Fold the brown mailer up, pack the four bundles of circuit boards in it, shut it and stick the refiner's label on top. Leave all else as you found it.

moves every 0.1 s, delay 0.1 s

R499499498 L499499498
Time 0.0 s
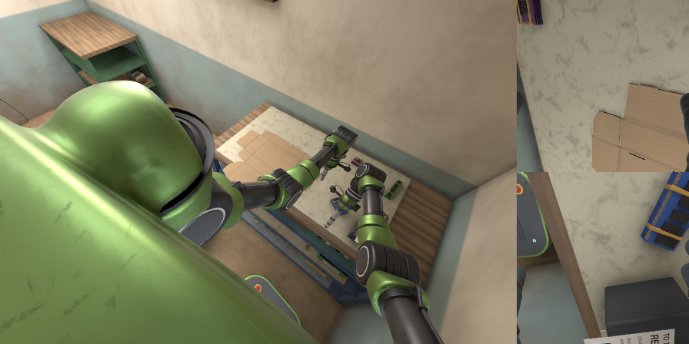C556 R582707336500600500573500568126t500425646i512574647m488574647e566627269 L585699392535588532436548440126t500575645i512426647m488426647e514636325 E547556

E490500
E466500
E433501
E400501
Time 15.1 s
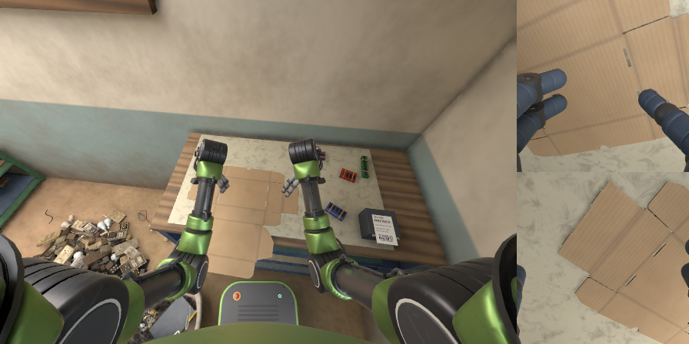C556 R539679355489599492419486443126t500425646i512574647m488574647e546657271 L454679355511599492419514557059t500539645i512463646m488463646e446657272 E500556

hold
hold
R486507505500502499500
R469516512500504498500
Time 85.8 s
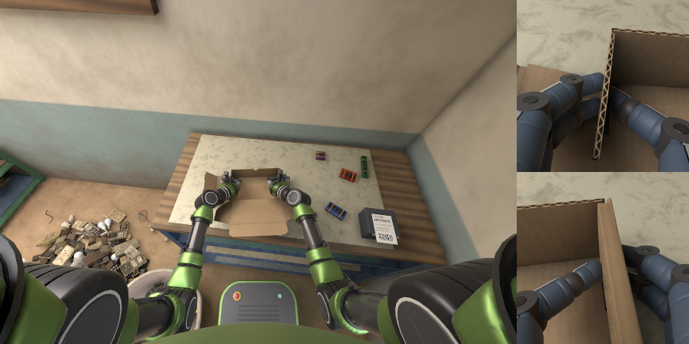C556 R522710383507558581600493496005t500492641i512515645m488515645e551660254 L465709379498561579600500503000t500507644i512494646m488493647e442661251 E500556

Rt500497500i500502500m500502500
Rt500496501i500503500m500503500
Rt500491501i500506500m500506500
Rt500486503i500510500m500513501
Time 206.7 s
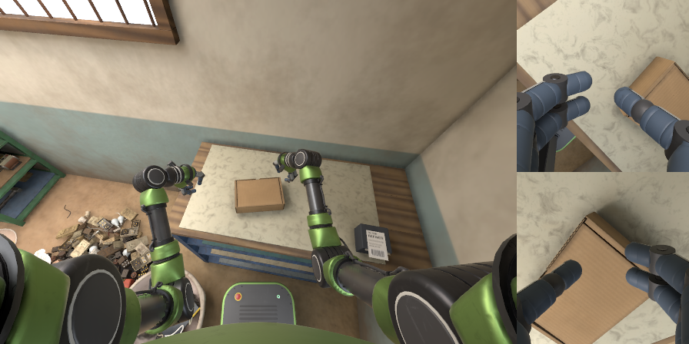C556 R529697378497599516575512435034t500475645i512525646m488526646e549657273 L431681354505597524575481563019t500518645i512483646m488482646e439660252 E500556

R562470458504500499500t500503500i500497500m500497500 L497496496
R557470456505499498500t500508498i500492499m500492499
R549471457505499498500t500492503i500505502m500505502
R540474459504499498500
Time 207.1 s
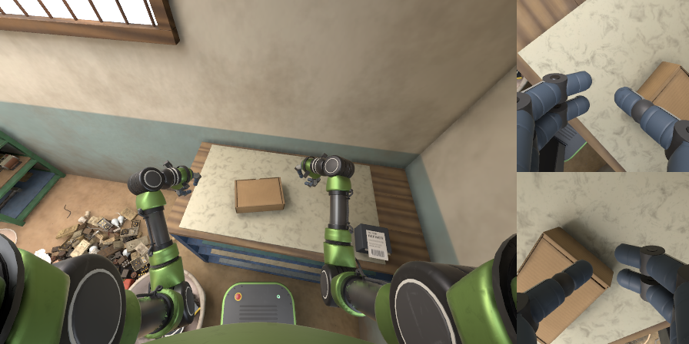C556 R550688366498598521575516435018t500483643i512518645m488518645e553659260 L429678352500597526577483562019t500518645i512482646m488482647e439660251 E500556

R531477464503499498500 L500500499
R524481470503499498500
R515487480
hold
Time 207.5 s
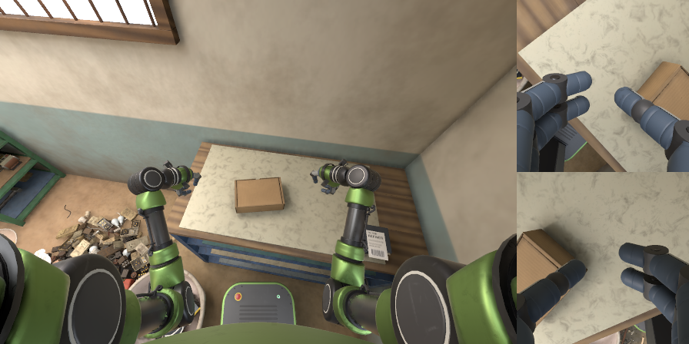C556 R562680354499597525576517437028t500477645i512522646m488522646e553660252 L429678352500597526577484562019t500518645i512482646m488482647e439660251 E500556

R502498496500500499500
hold
hold
hold
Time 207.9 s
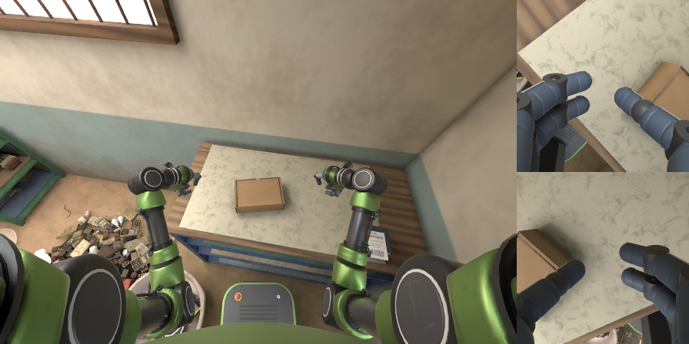C556 R563678352500596526576517438029t500477645i512522646m488523646e553660250 L429678352500597526577484562019t500518645i512482646m488482647e439660251 E500556

hold
hold
R500499498 L499499498
hold
R500499498
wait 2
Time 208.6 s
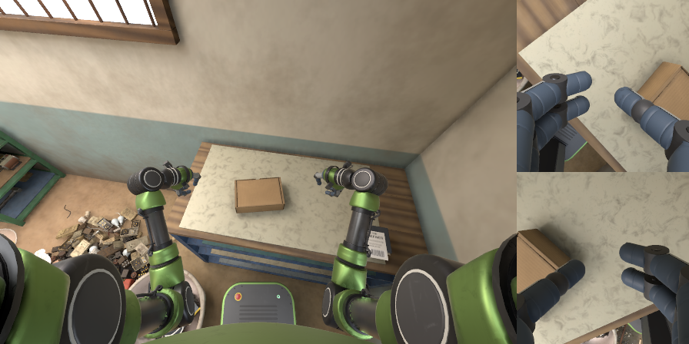C556 R563678351500597526576517438029t500476645i512522646m488523646e553660250 L429678352500597526577484562019t500518645i512482646m488482647e439660251 E500556

B499497500
B494487500
B488474500
B482461500
B478451500
